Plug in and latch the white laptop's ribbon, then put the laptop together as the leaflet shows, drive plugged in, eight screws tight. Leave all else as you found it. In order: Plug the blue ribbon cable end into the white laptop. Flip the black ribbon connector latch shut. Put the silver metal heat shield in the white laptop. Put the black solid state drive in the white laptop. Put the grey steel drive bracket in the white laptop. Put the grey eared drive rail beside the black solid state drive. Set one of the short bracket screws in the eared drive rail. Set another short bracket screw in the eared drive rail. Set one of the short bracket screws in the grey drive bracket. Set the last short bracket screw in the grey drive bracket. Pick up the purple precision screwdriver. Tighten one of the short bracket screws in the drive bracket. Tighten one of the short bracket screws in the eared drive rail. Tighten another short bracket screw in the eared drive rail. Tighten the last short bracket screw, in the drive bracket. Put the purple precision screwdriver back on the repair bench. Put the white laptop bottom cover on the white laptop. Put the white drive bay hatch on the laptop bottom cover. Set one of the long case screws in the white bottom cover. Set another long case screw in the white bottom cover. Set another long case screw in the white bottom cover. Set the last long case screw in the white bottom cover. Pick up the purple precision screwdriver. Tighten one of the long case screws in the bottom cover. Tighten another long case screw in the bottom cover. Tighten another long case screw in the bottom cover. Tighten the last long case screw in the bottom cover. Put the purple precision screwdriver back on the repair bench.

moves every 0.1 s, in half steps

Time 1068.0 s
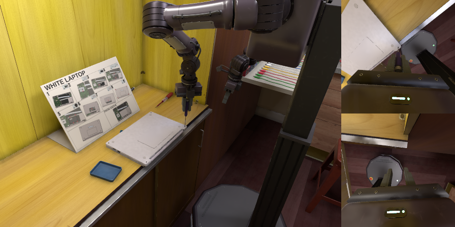C532 R582667550484598506538500592032e674588560 L528657507500600499599500511015e496547454

L500508500502608500500e502468530
L500508498502602500500e502466526
L500508498502566500500e503486516
L502506498
L501494496
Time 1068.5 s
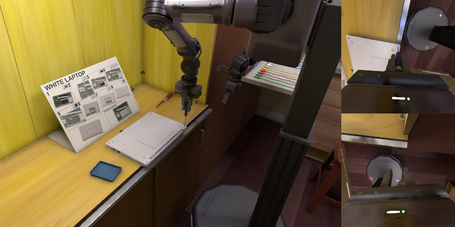C532 R582668550484599506538500592032e674588559 L528657507500600500589500454015e496541459

L501482496
L502482498500502500500
hold
hold
hold
hold
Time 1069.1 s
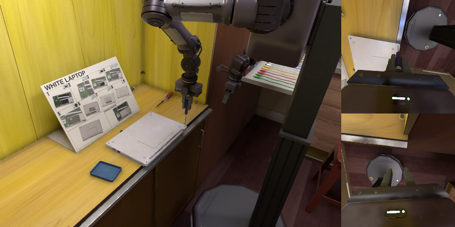C532 R582667550484599506538500592032e674587560 L528655507500600500588500453015e496539458

hold
hold
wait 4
Re504510472
Re512514440
Re514514423
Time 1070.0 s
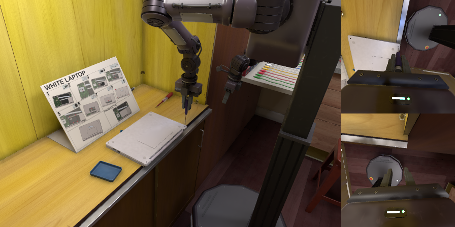C532 R582668550484599506538500592032e675589554 L528655507500600500588500453015e496539458

Re510510422
Re505508425
Re501506430
Re496504435
Re493504440
